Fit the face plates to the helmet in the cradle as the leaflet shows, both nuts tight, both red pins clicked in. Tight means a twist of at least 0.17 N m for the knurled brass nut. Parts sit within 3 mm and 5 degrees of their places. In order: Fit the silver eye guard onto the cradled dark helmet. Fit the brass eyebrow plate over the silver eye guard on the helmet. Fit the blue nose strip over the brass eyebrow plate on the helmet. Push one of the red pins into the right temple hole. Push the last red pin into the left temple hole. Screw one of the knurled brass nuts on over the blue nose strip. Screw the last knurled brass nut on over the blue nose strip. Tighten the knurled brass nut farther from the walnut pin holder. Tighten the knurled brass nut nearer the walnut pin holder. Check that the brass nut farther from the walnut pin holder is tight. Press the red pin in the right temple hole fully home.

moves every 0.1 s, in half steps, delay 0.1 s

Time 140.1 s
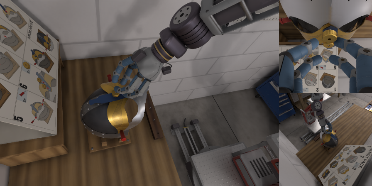C556 R503604322442580483527500404024t518480646i518521647m482515644r482484645e597484304

R568500508m500504501r500497501
R552502536i500501500m500503501r500497501
R507502545t501507498m500502501
R455504525t500502500m500502501r500498501
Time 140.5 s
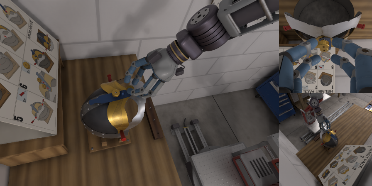C556 R511604327441579483527500404025t518479646i518520646m482519646r482482646e601482307

R432500492
R448498464i500494499
R489500454i500490498
R544498473i500497499
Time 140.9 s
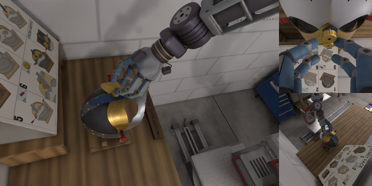C556 R503604322442579483528500404025t518480647i518521646m482520646r482480646e597484304

R568500508r500499500
R552502538
R509500545t501507498
R457504525t501502499
